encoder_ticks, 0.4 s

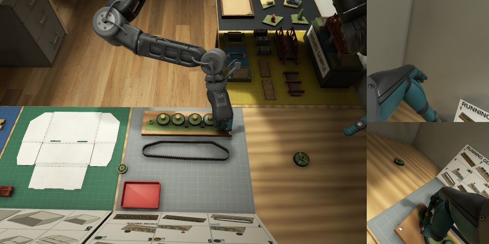R joints 54 38 -79 112 27 -71 63, 497 -60 36, 0 -1 -100, 97 25 0, 9, tips 18 31 106, 19 64 107, 7 45 70, -11 42 62. L joints 57 21 -29 90 15 -72 86, 750 165 371, 59 -51 -63, -73 -67 -15, 96, tips 15 12 123, 21 -106 124, 4 -106 125, -13 -107 122. Torso joints 495. Base. Camera 926 -165 748, -52 -3 -86, -2 100 -2
2662,2481,1149,3328,2356,1242,2764,9,18,31,106,19,64,107,7,45,70,-11,42,62,2693,2291,1713,3077,2215,1224,3023,96,15,12,123,21,-106,124,4,-106,125,-13,-107,122,495,0,0,2048

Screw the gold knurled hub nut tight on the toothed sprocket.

2662,2481,1149,3327,2356,1241,2763,2,7,36,105,28,58,107,7,45,69,-11,42,61,2693,2291,1713,3077,2215,1224,3023,96,15,12,123,21,-106,124,4,-106,125,-13,-107,122,495,0,0,2048
